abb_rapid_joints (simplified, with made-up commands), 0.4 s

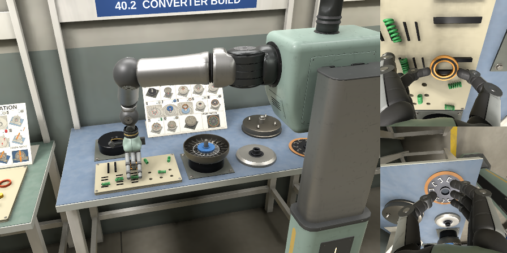R joints 99 70 -120 119 -65 -1 -44, 400 -329 123, -3 14 -99, -100 -1 3, 27, tips 0 -23 145, 23 22 146, 0 21 146, -23 22 146. L joints 85 73 -123 81 -52 4 -86, 422 574 15, 0 0 -100, 100 -9 0, 49, tips 0 35 132, 23 -95 135, 0 -32 131, -23 -91 139. Torso joints 845. Base. Camera -803 591 827, 86 -19 -47, -22 -97 -2
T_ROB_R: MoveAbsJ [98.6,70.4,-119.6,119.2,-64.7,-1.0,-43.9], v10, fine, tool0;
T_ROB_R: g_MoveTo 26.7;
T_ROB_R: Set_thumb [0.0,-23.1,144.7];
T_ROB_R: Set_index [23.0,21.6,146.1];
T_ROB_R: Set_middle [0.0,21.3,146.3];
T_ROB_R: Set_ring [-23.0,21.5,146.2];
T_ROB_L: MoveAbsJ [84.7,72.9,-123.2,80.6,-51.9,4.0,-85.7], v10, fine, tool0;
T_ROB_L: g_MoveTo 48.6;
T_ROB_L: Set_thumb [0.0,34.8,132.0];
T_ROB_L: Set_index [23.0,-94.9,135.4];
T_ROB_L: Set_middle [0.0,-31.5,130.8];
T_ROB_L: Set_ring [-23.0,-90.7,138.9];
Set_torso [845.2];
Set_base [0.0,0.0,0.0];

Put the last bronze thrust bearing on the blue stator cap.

T_ROB_R: MoveAbsJ [98.7,70.4,-119.6,119.3,-64.8,-1.1,-43.9], v10, fine, tool0;
T_ROB_R: g_MoveTo 27.0;
T_ROB_R: Set_thumb [0.0,-23.2,144.8];
T_ROB_R: Set_index [23.0,21.7,146.0];
T_ROB_R: Set_middle [0.0,20.8,145.6];
T_ROB_R: Set_ring [-23.0,21.6,146.1];
T_ROB_L: MoveAbsJ [88.0,75.2,-121.8,83.9,-56.5,2.6,-85.7], v80, fine, tool0;
T_ROB_L: g_MoveTo 33.5;
T_ROB_L: Set_thumb [0.0,30.1,130.2];
T_ROB_L: Set_index [23.0,-83.7,142.5];
T_ROB_L: Set_middle [0.0,-24.5,128.8];
T_ROB_L: Set_ring [-23.0,-89.3,139.6];
